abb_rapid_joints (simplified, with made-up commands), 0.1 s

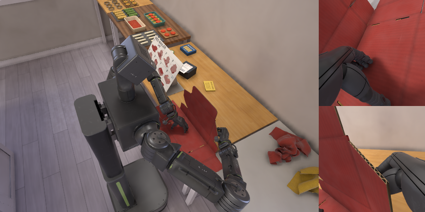R joints 75 64 -110 106 24 13 103, 480 -135 970, -11 82 -57, 95 25 17, 0, tips 10 40 102, 18 37 104, 2 43 106, -10 39 103, -23 41 92. L joints 62 37 -110 122 17 -55 71, 353 23 837, -6 0 -100, -77 64 5, 75, tips 13 5 104, 18 -83 106, 4 -83 105, -10 -85 102, -23 -83 89. Torso joints 790. Base. Camera -75 -518 1884, 30 57 -77, 89 -45 1
T_ROB_R: MoveAbsJ [74.6,63.8,-109.7,105.8,24.1,13.4,102.7], v10, fine, tool0;
T_ROB_R: g_MoveTo 0.0;
T_ROB_R: Set_thumb [10.2,39.9,102.1];
T_ROB_R: Set_index [18.5,37.3,103.9];
T_ROB_R: Set_middle [2.3,42.7,106.3];
T_ROB_R: Set_ring [-10.5,38.7,102.6];
T_ROB_R: Set_little [-23.3,40.9,92.1];
T_ROB_L: MoveAbsJ [61.9,36.6,-109.6,121.5,17.3,-55.4,70.5], v10, fine, tool0;
T_ROB_L: g_MoveTo 75.3;
T_ROB_L: Set_thumb [12.8,4.8,104.4];
T_ROB_L: Set_index [17.6,-83.4,105.5];
T_ROB_L: Set_middle [3.6,-82.8,105.2];
T_ROB_L: Set_ring [-10.4,-84.5,102.2];
T_ROB_L: Set_little [-23.5,-82.7,88.6];
Set_torso [789.8];
Set_base [0.0,0.0,0.0];

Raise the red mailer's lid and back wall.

T_ROB_R: MoveAbsJ [70.7,69.9,-109.3,115.5,22.4,12.6,98.1], v400, fine, tool0;
T_ROB_R: Set_thumb [14.2,50.5,98.1];
T_ROB_R: Set_index [16.6,30.2,101.2];
T_ROB_R: Set_middle [3.3,37.4,103.5];
T_ROB_R: Set_ring [-10.4,37.8,102.4];
T_ROB_R: Set_little [-23.0,40.3,92.0];
T_ROB_L: MoveAbsJ [62.1,35.9,-110.2,120.4,19.2,-54.7,69.7], v50, fine, tool0;
T_ROB_L: g_MoveTo 75.1;
T_ROB_L: Set_thumb [13.1,5.2,104.6];
T_ROB_L: Set_index [17.7,-84.1,105.3];
T_ROB_L: Set_middle [6.4,-81.7,107.0];
T_ROB_L: Set_ring [-10.5,-85.1,102.1];
T_ROB_L: Set_little [-23.6,-83.6,88.3];
